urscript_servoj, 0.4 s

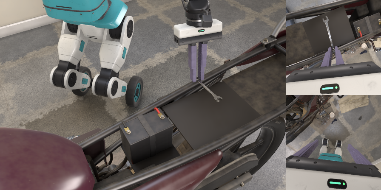R joints 151 2 -115 70 -27 97 -122, 372 10 1042, 0 0 -100, 0 -100 0, 128. L joints 22 75 6 83 -114 101 22, 424 638 790, 24 12 -96, 54 -84 3, 14. Torso joints 153. Camera 1054 698 1354, -65 -25 -72, -31 95 -5
servoj([2.6335, 0.0398, -2.0019, 1.2285, -0.4799, 1.7012, -2.1279]) # right
rq_move(0) # right
servoj([0.3905, 1.3111, 0.1094, 1.4411, -1.9886, 1.7681, 0.3771]) # left
rq_move(226) # left
set_torso([0.153])

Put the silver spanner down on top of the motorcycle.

servoj([2.6323, 0.0395, -2.0020, 1.2272, -0.4794, 1.7024, -2.1283]) # right
servoj([0.9477, 1.1826, -0.3077, 1.0559, -2.1488, 1.8753, -0.0200]) # left
rq_move(255) # left
